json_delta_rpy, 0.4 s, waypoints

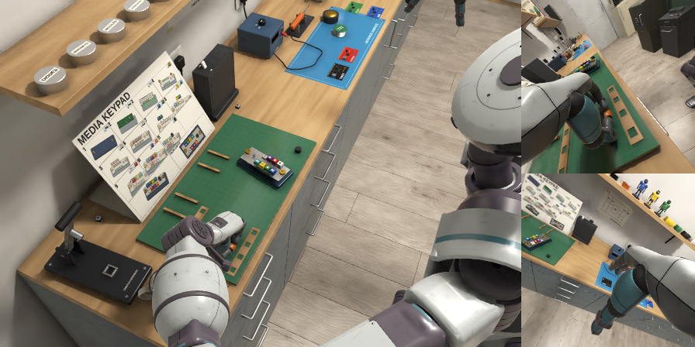R 327 -561 405, 0 0 -100, 100 -9 0, 119, tips 21 -14 152, 30 130 154, 6 130 155. L 608 139 11, -1 -9 -100, 6 99 -9, 8, tips 24 -37 133, 26 -78 135, 9 -54 93. Camera 262 696 1097, 27 -58 -77, -90 -43 1

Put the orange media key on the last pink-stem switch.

{"right": {"position": {"x": 0.1, "y": -0.1, "z": -0.1}, "thumb": {"thumb_x": -0.1, "thumb_y": 0.1, "thumb_z": 0.0}, "index": {"index_x": 0.0, "index_y": -0.1, "index_z": 0.0}}, "left": {"grip": 0.00, "thumb": {"thumb_x": 0.0, "thumb_y": -5.1, "thumb_z": 0.0}, "index": {"index_x": 0.8, "index_y": 7.6, "index_z": 0.1}, "middle": {"middle_x": 0.0, "middle_y": -0.2, "middle_z": -0.5}}}
